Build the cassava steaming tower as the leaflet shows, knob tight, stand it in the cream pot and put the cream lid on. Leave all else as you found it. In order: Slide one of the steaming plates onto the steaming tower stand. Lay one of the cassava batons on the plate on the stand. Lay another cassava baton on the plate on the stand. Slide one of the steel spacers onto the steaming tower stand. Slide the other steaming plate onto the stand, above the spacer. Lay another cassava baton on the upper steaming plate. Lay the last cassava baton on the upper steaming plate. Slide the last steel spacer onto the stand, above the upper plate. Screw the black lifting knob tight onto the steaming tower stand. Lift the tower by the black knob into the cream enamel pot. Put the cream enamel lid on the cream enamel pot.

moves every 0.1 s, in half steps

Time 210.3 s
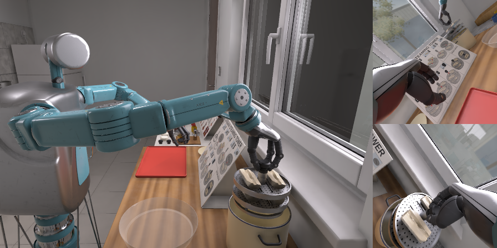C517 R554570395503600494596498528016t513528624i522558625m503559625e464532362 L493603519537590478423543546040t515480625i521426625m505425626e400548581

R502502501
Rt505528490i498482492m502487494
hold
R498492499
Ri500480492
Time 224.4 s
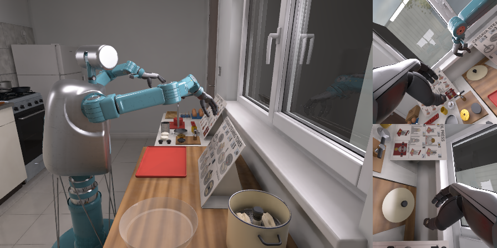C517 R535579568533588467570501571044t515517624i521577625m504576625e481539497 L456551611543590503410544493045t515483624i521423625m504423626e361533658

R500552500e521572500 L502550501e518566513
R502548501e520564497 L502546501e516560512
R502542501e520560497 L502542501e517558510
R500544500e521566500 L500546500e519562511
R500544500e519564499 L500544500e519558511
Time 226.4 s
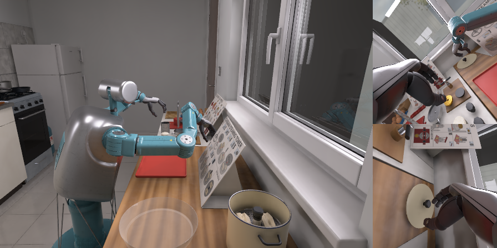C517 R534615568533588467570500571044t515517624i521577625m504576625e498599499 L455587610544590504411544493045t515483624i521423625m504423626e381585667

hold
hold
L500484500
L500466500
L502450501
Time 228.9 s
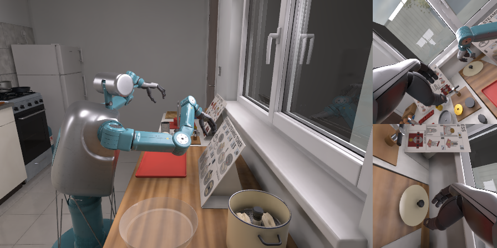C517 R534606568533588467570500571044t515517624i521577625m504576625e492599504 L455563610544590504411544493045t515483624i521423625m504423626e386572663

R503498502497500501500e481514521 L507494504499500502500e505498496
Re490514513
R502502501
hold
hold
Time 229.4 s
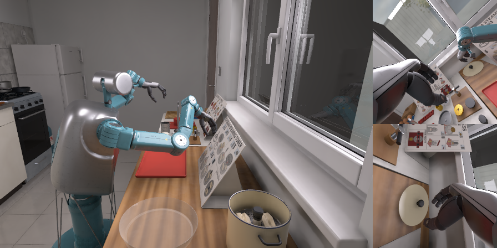C517 R534606568533588466570501571044t515517624i521577625m504576625e489601507 L456563610544590503410544493045t515483624i521423625m504423626e387572662

hold
L499502497500502500500
L499506490498504503500
L498512483493508508500e497498501
L498518476488510509500e489494503
L493522468484514512500e485498505
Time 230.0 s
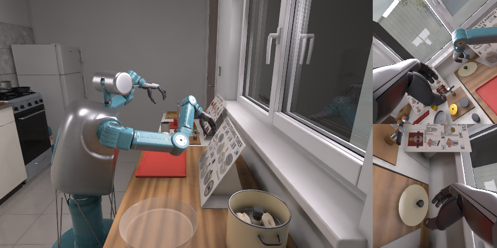C517 R534606568533588466570501571044t515517624i521577625m504576625e489601507 L455566607540592497408540495045t515483624i521423625m504423626e386571662

L490528460479518516500e488502505
L487528454473518519500e486498504
L481528448465518521500e481498505
L475524442458520525500e478500506
L472518440452520528500e478502506
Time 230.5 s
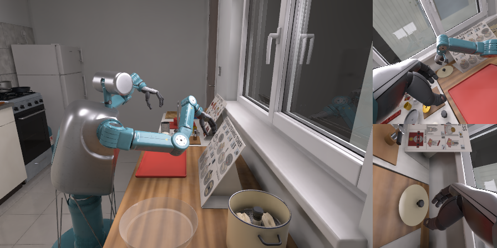C517 R534606568533588466570501571044t515517624i521577625m504576625e489601507 L450573593520592467403522503045t515483624i521423625m504423626e382571663

L468508438444516530500e477498503
L469494441436512535500e474498506
L472476445427506539500e472496505
L475454451416498542500e473502503
L483434461407490551500e471508507
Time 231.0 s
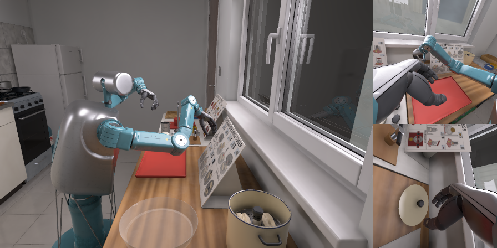C517 R534606568533588466570501571044t515517624i521577625m504576625e489601507 L442570577493564424400496507045t515483624i521423625m504423626e375571665

L492412474397484563500e476510505
L499394490390482576500e485514503
L503390506390484585500
L509396521393492591500
L512408532397500593500
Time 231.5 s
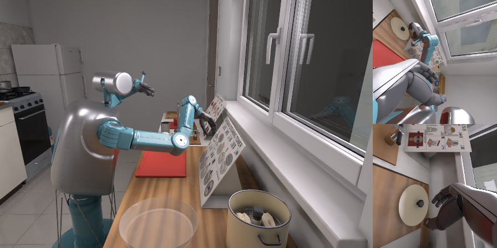C517 R534606568533588466570501571044t515517624i521577625m504576625e489601507 L441541573496469405420445522045t515483624i521423625m504423626e371574666

L517420542400504595500
L521434551400510595500e495518502
L526446559397514596500e496524502
L533462567395518596500
L537472581388518595500
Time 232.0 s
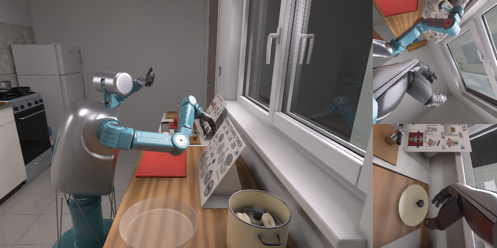C517 R534606568533588466570501571044t515517624i521577625m504576625e489601507 L450520591554422470485455588045t515483624i521423625m504423626e369578666

L540488596383512592500
L541508611383502585500
L534530614389492577500
L526548609398486571500
L512564596407484567500e469508498
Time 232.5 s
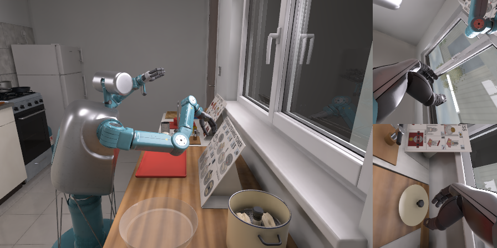C517 R534606568533588466570501571044t515517624i521577625m504576625e489601507 L461526621595483526485548586045t515483624i521423625m504423626e361581666

L500578581414484562500e471512498
L489586563422484559500e471508498
L481588546429482556500e474502497
L471584534435482553500e477498496
L467580522443484548500e480498495
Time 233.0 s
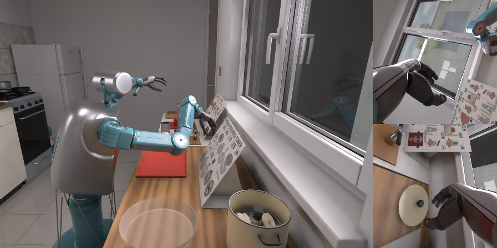C517 R534606568533588466570501571044t515517624i521577625m504576625e489601507 L457551636581553527441573535045t515483624i521423625m504423626e354583666

L462572515451484546500e483500497
L461564508458484541500e488500498
L461554503466486536500e488498498
L465546501472488530500e490498497
L469536498476492526500e492500498
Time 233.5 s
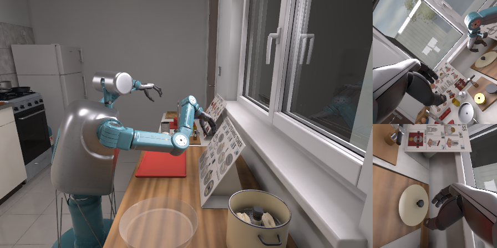C517 R534606568533588466570501571044t515517624i521577625m504576625e489601507 L447567638556582511417556503045t515483624i521423625m504423626e349583665

L474528497482494520500
L482518499489494515500
L489510499495496509500
hold
hold
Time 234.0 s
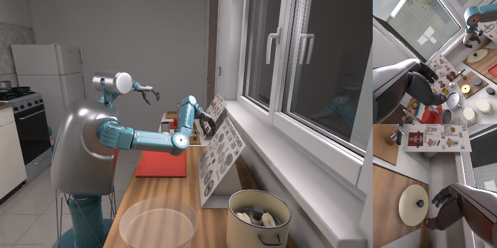C517 R534606568533588466570501571044t515517624i521577625m504576625e489601507 L441573637544590504410544493045t515483624i521423625m504423626e348583665

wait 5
L500498500
hold
hold
hold
R500478500
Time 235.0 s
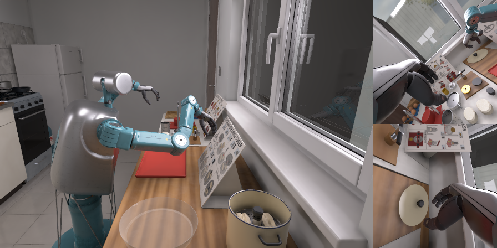C517 R534606568533588466570501571044t515517624i521577625m504576625e489601507 L441573637544590504410544493045t515483624i521423625m504423626e348583665

R500450500e509460505
R498420499e510434506 L500500500
R500404500e509414508
R499392502e503406506
R500392500e498398503
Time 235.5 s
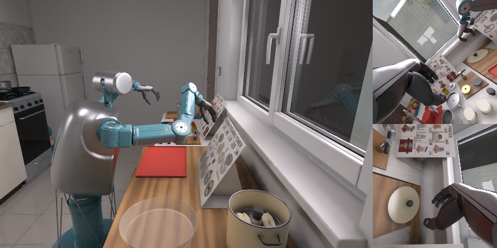C517 R534585568533588466570501571044t515517624i521577625m504576625e491583509 L441573637544590504410544493045t515483624i521423625m504423626e348583665

R498392499e491392500
R498398499e484394500
R500420500e481416501
R500444500e483442497
R501470498
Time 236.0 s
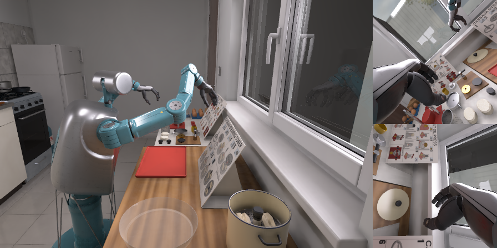C517 R534562568533588466570501571044t515517624i521577625m504576625e487559509 L441573637544590504410544493045t515483624i521423625m504423626e348583665

hold
hold
hold
B500499499
B500496495
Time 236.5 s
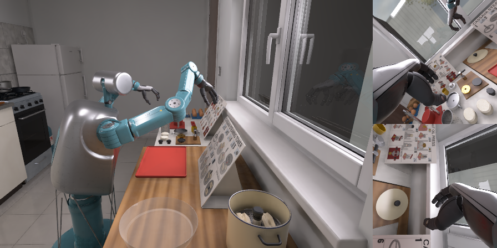C517 R534561568533588466570501571044t515517624i521577625m504576625e487558509 L442573637544590504410544493045t515483624i521423625m504423626e348583665

B499491486
B499485475
B499479465
B498473456
B497468447
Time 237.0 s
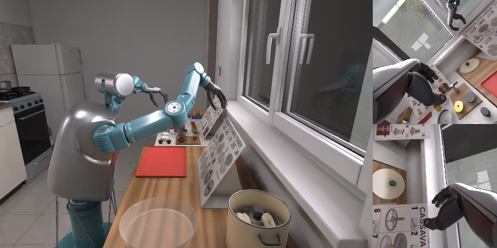C517 R543561536529588462578501562044t515517624i521577625m504576625e488558487 L460573616544590498410544504045t515483624i521423625m504423626e367583657

B496463440
B496459433
B496456428
B495455425
B494453422
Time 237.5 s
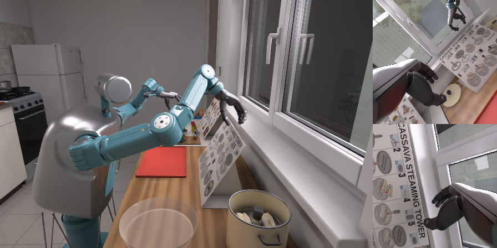C517 R548561472519588457591501542044t515517624i521577625m504576625e483558434 L486573570542590488414544525045t515483624i521423625m504423626e408583629

B494452421
B495452421
B495453422
B495455425
B495458430
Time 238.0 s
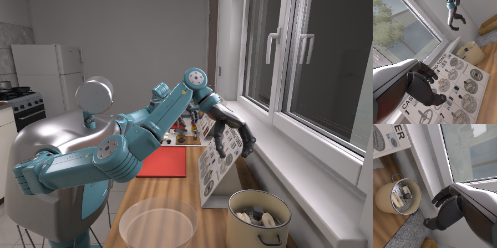C517 R533561394506588453599501513044t515517624i521577625m504576625e459558377 L502573505537590476425544550045t515483624i521423625m504423626e446583585

B496461436
B497465442
B498470450
B498475459
B498481468
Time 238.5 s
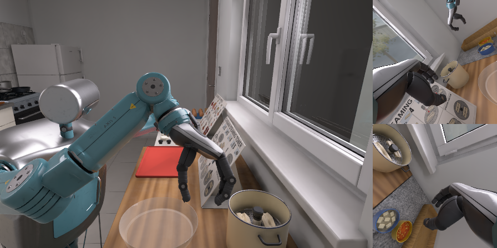C517 R508561344496588453600501492044t515517624i521577625m504576625e433558342 L502573459531590469437544564045t515483624i521423625m504423626e463583549

B499487478
B500493488
hold
hold
hold
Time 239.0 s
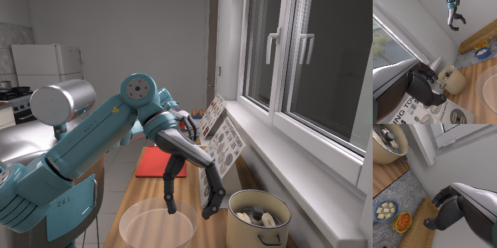C517 R502561335494588453599501488044t515517624i521577625m504576625e427558336 L501573450530590468440544567045t515483624i521423625m504423626e466583541

hold
hold
L505482515499496502500
L512464532496490502500
L523462561494480506500
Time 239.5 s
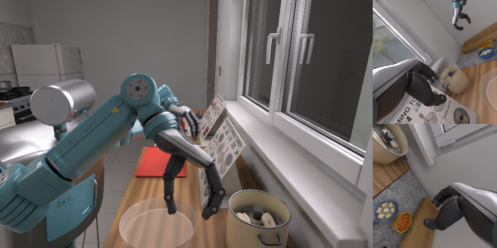C517 R502561334494588453599501488044t515517624i521577625m504576625e427558336 L502568454530590468436544563045t515483624i521423625m504423626e465582541

L532472585492470509500
L537486601489466512500
L537496604489464512500
L538498607490464510500e397460543
L539500605490464510500
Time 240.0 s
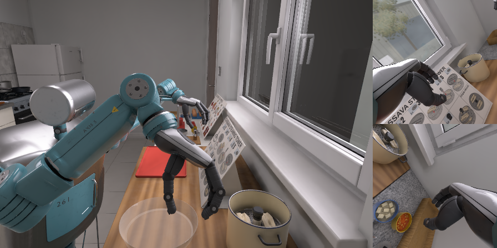C517 R502561334494588453599501488044t515517624i521577625m504576625e427558336 L513565481531590468416541535045t515483624i521423625m504423626e443573554

L541500606490464510500
L539500605489464512500
L539500605489464512500
L539502605490464510500
L539502605490464510500
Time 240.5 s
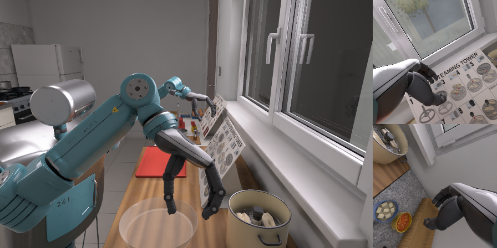C517 R502561334494588453599501488044t515517624i521577625m504576625e427558336 L523565509532590469406534502045t515483624i521423625m504423626e431568556

L539500605491464511500
L539500605491464511500
L541500606490464510500
L542500604490464510500
L540502603491462511500
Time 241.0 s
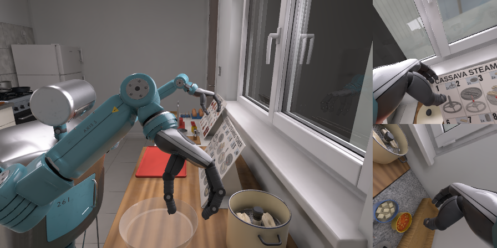C517 R502561334494588453599501488044t515517624i521577625m504576625e427558336 L534565537532590470408522468045t515483624i521423625m504423626e434567555

L539516601491464511500e540508490
L539530598490466510500e540516490
L535552589491468508500
L530572577493472508500
L525586565496478507500
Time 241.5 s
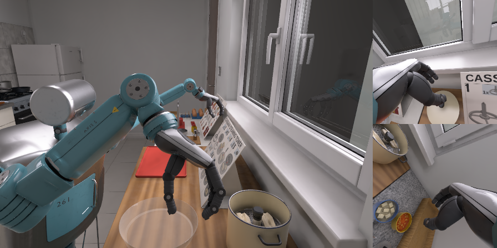C517 R502561334494588453599501488044t515517624i521577625m504576625e427558336 L543578561532590471419510442045t515483624i521423625m504423626e442570553

L522594554497482505500
L519598548495484504500
L516592544495484504500
L513574533498488503500
L509552524499492502500
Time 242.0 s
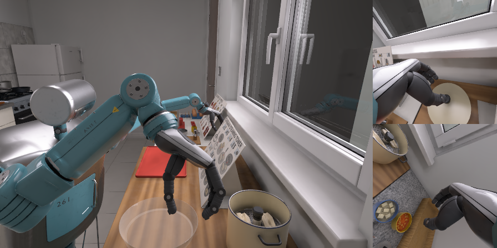C517 R502561334494588453599501488044t515517624i521577625m504576625e427558336 L547601572532591472427505432045t515483624i521423625m504423626e443572553

L505528512499494502500
hold
hold
hold
R499494502 L499494502
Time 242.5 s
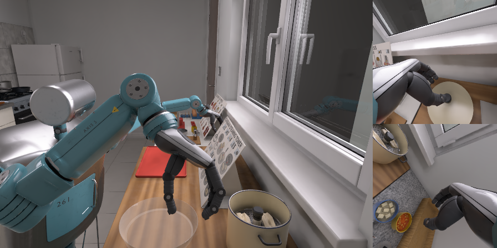C517 R502561334494588453599501488044t515517624i521577625m504576625e427558336 L547603573532591472428504431045t515483624i521423625m504423626e444573553

R496478502e504494514 L497480501e496480502
R495458502499500497500e502482524 L497462501499500497500e494462503
R494444503e498466531 L496446502e496456502
R497444501e498458536 L497444501e503464499
R503458499e498462531 L501456498e505472498
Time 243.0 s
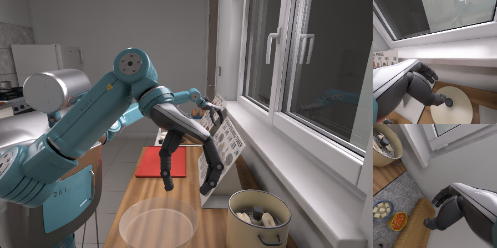C517 R501550335495588453599500488044t515517624i521577625m504576625e427551342 L547592573533590472428505430045t515483624i521423625m504423626e443565554

R503470499e497470526 L503468499e504478500
R503470499e497468526 L503468499e504476500
R504474498499500502500e495468525 L503472499e504470500
R505492498e501486519 L503488499501500503500e504482498
Re504504509 Le504496500
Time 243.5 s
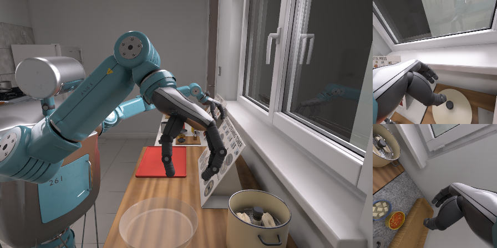C517 R502543335494588453599501488044t515517624i521577625m504576625e426544349 L547585573532590472428504431045t515483624i521423625m504423626e444559553

hold
R500498500 L500498500
hold
R497500501
R486498504
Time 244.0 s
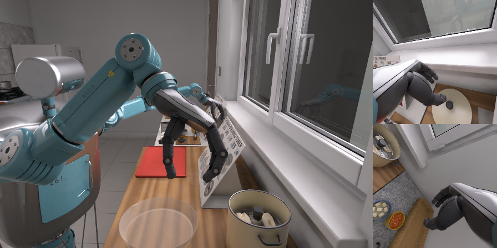C517 R502544335494588453599501488044t515517624i521577625m504576625e427545349 L547586573532591472428504431045t515483624i521423625m504423626e445559553

R468498507e492514473
R451498514e484516456
R443500516e478510450
R447502516502500501500e478506458
R461500512e479494468
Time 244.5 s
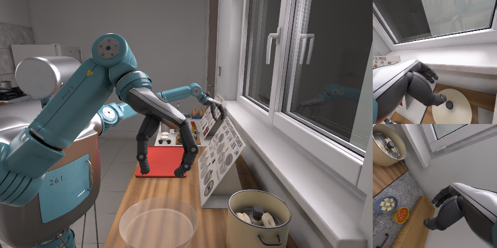C517 R490544338494588453599500488044t515517624i521577625m504576625e423548339 L547585573532591472428504431045t515483624i521423625m504423626e445559553

R478500506
hold
hold
hold
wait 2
R499500502
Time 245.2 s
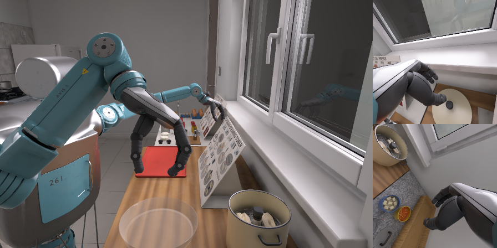C517 R488544339494588453599501488044t515517624i521577625m504576625e421548337 L547585573532591472428504431045t515483624i521423625m504423626e445559553

R501498503
hold
hold
hold
R500504500 L500504500
R503516499e511524501 L501516498e500506500
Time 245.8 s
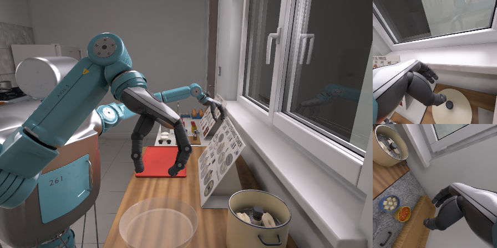C517 R488544339494588453599501488044t515517624i521577625m504576625e421548337 L547586573532591472428504431045t515483624i521423625m504423626e445559553

R504534498e518544501 L503532499e500516500
R506550497501500503500e513548489 L504546498502500501500e498520499
R503554499e504540477 L503552499e497518498
R500552500e502536471 L498554499e499524497
R503548499e503532474 L500546500e499526497
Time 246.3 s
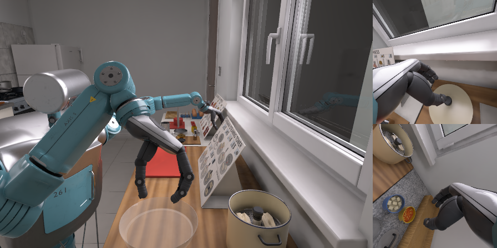C517 R489556339493588453599502488044t515517624i521577625m504576625e424559333 L548598573531591473428504431045t515483624i521423625m504423626e444564553

R500544500e502532476 L500544500e500528496
R498542499e504532477 L500542500e502530497
R498542499e503530479 L500544500e502532497
R497540501e503526479 L499540502e500530496
R496536502e502524480 L496536502e500530496
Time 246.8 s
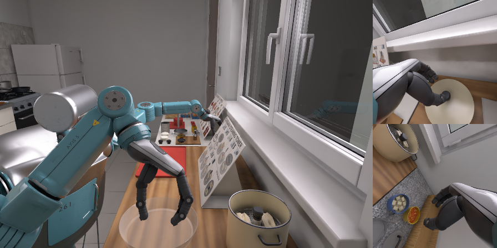C517 R489569339493588453599501488044t515517624i521577625m504576625e424567327 L548610573532591473428504431045t515483624i521423625m504423626e444572552

R496526502e504522484 L497528501e498532495
R496512502e502510492 L497514501498500499500e497520498
R496500502501500498500 L497502501
hold
R500502500500500500500
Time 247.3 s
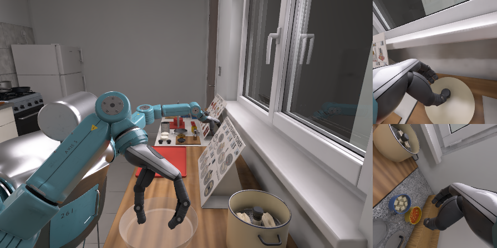C517 R488570339494588453599500488044t515517624i521577625m504576625e425570325 L547612573532590472428504430045t515483624i521423625m504423626e443576552

hold
L500502500
L490508506
L479522516500496500500
L465538526500494500500
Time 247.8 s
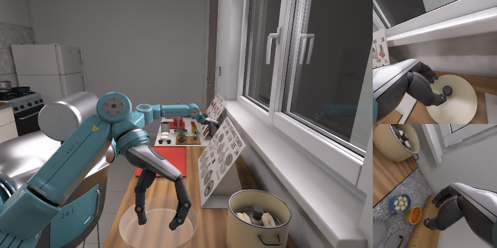C517 R488571339494588453599501488044t515517624i521577625m504576625e425570325 L545615575532591473429504430045t515483624i521423625m504423626e442575552

L451550534500492500500
L451550534500490500500
L462538527
L478522515499496502500
L492510507
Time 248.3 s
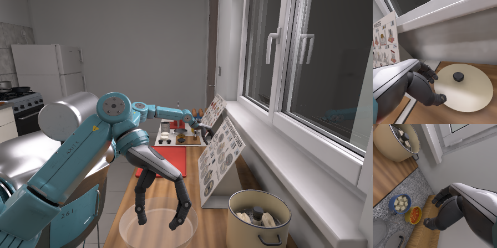C517 R488571339494588453599501488044t515517624i521577625m504576625e425570325 L535625582534590475434504425045t515483624i521423625m504423626e434573553

hold
hold
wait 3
L502500501
hold
hold
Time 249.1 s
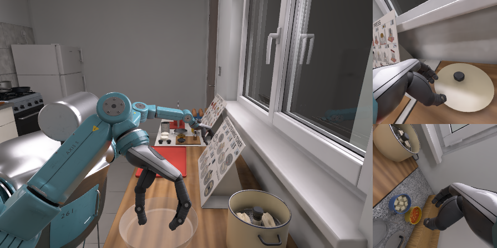C517 R488571339494588453599501488044t515517624i521577625m504576625e425570325 L535626582534591475434504425045t515483624i521423625m504423626e434573553

hold
R497492501 L499494502
R495476502498500499500e494480506 L497478501501500498500e494484503
R496458502e494468515 L497460501e492470507
R496450502e495466520 L497452501e493464508
R502464501e497474517 L500462500e499466506
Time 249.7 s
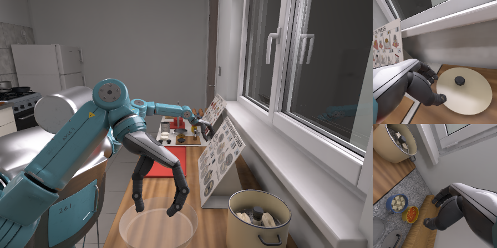C517 R487563340494588453599500488044t515517624i521577625m504576625e424564327 L535618582535590475434505425045t515483624i521423625m504423626e433568554

R506484497502500501500e498486512 L503480499e502474505
R506498497e501498507 L503494499e505488503
Re500504500
L503502499
L501498498500500500500
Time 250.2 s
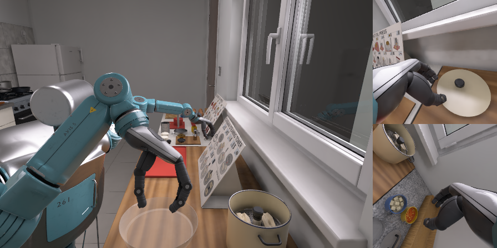C517 R488561339494588453599501488044t515517624i521577625m504576625e424563329 L535616582534591475434504425045t515483624i521423625m504423626e433565555

hold
B502498500
B508489501
L500498500 B516477501
B522468501
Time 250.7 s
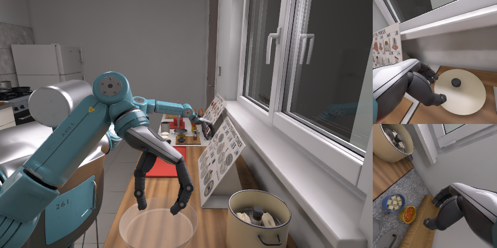C517 R489561334494588453599500488044t515517624i521577625m504576625e425563323 L536616577534590475434504425045t515483624i521423625m504423626e434565550

B523468500
B517476500
hold
hold
R499496506
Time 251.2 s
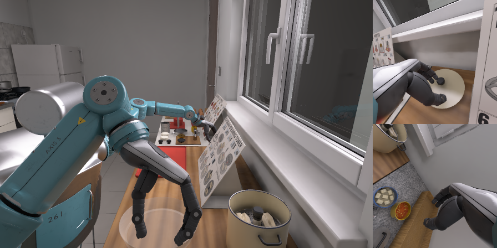C517 R491561322494588453599501488044t515517624i521577625m504576625e427563311 L538616565534591475434504425045t515483624i521423625m504423626e436565537

hold
hold
hold
L498498499
L492484493
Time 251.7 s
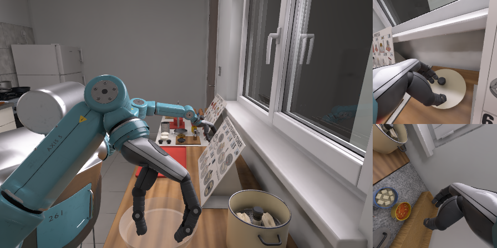C517 R492561322494588453599500488044t515517624i521577625m504576625e427563312 L538616565534591475434504425045t515483624i521423625m504423626e436565538

L485468487
L473448478
L466434471
L462428469
L466432471
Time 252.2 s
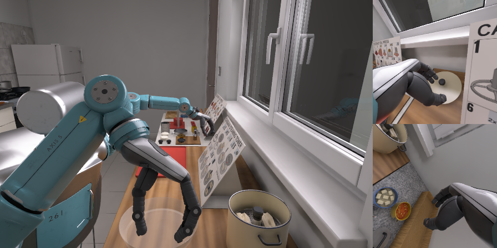C517 R491561322494588453599500488044t515517624i521577625m504576625e427562312 L531602559534591475434505425045t515483624i521423625m504423626e427556537

L472446477
L481464485
L492482491
hold
hold
